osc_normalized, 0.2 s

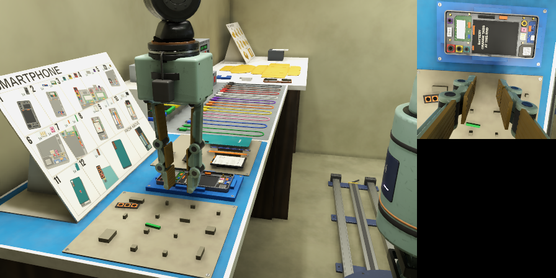R 595 368 863, -1 -2 -100, -100 7 1, 37. Camera 363 976 1181, 26 -90 -35, -96 -27 -1

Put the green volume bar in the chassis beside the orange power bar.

[0.058, 0.266, -0.025, 0.008, -0.002, -0.048, 0.57]
